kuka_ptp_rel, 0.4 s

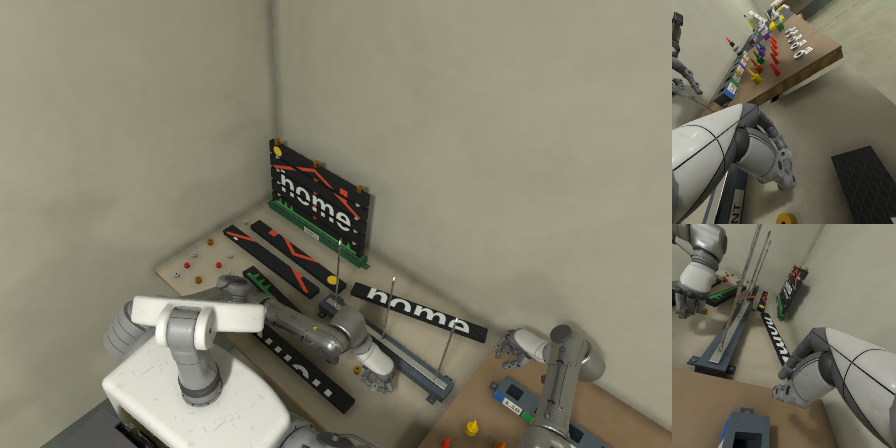R joints 47 60 -29 68 113 -77 -57, 690 -412 137, -2 24 -97, 42 88 21, 4, tips 16 36 135, 17 65 136, 7 47 80, -11 43 71. L joints 51 20 -69 109 49 -63 9, 479 -146 24, 0 1 -100, -12 99 1, 4, tips 17 -36 122, 19 -66 123, 7 -48 70, -11 -46 61. Torso joints 702. Base. Camera -178 -397 1270, 62 39 -68, 56 -83 4

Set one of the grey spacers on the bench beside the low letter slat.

R: GRIP(4.0)
L: PTP_REL {A1 -0.96, A2 -0.25, A3 -0.62, A4 -1.12, A5 -0.82, A6 1.24, A7 -0.80}
L: GRIP(0.0)
